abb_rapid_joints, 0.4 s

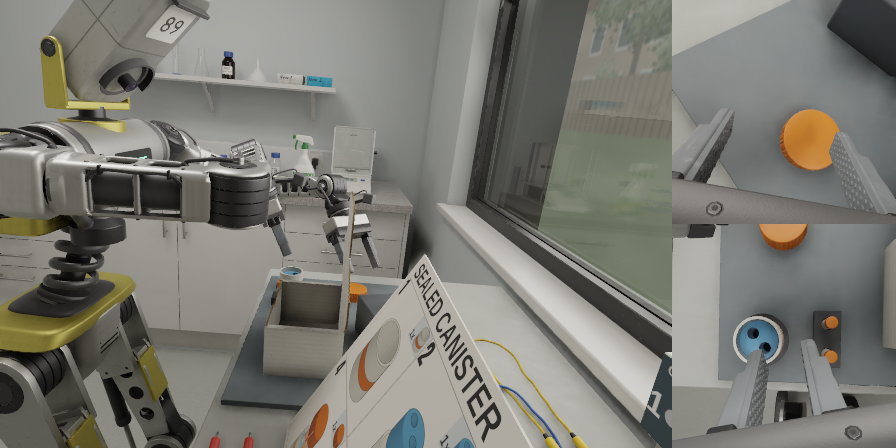R joints 88 -6 -87 99 -115 94 88, 366 130 123, 39 8 -92, 27 -96 2, 28. L joints 51 50 -50 99 -106 62 -7, 541 182 77, 43 -47 -77, -70 -71 4, 78. Torso joints 444. Base. Camera 497 -713 424, -3 96 -27, 100 5 8
T_ROB_R: MoveAbsJ [88.2,-6.2,-87.4,99.4,-114.7,94.1,88.3], vmax, fine, tool0;
T_ROB_R: g_MoveTo 28.1;
T_ROB_L: MoveAbsJ [50.7,50.1,-49.7,99.1,-106.0,61.8,-6.8], vmax, fine, tool0;
T_ROB_L: g_MoveTo 78.0;
Set_torso [444.0];
Set_base [0.0,0.0,0.0];

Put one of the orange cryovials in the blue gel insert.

T_ROB_R: MoveAbsJ [88.0,0.1,-92.3,114.5,-124.3,97.5,102.8], vmax, fine, tool0;
T_ROB_L: MoveAbsJ [50.7,50.0,-49.7,99.0,-106.0,61.7,-6.8], vmax, fine, tool0;
